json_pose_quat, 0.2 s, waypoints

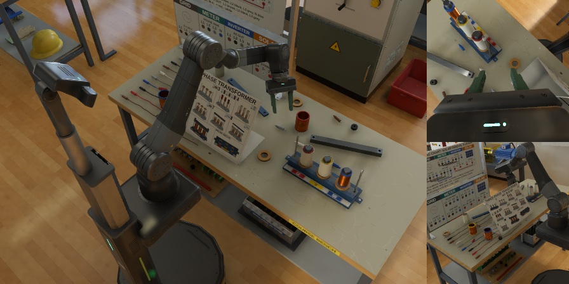R 590 -194 219, -31 -41 -86, -80 60 0, 56. Base. Camera -407 -827 1437, 44 46 -77, 68 -73 -5
{"arm": {"position": [0.590, -0.194, 0.219], "rotation": [0.237, 0.429, -0.864, 0.119], "gripper": 0.056}, "base": [0.000, 0.000, 0.000]}

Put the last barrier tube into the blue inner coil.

{"arm": {"position": [0.605, -0.097, 0.204], "rotation": [0.221, 0.538, -0.800, 0.150]}, "base": [0.000, -0.001, 0.000]}
